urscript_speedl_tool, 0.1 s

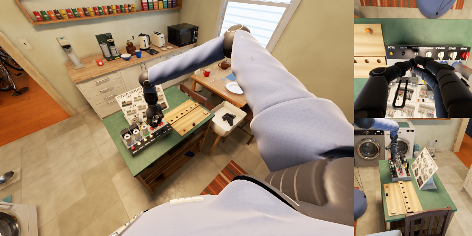R -145 686 542, 0 100 0, -79 0 -61, 5, tips 0 -15 176, 15 13 178, -15 12 178. Base. Head -17 49. Camera 1717, 1 76 65, 100 -1 0

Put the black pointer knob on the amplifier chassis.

speedl(in_tool([0.009, 0.016, 0.178, 0.00, -0.01, -0.10]), a=5)
rq_move(255)
set_thumb([0.000, 0.000, 0.000])
set_index([0.000, 0.000, 0.000])
set_middle([0.000, 0.000, 0.000])
set_base([0.000, 0.000, 0.00])
set_head([0.00, 0.00])
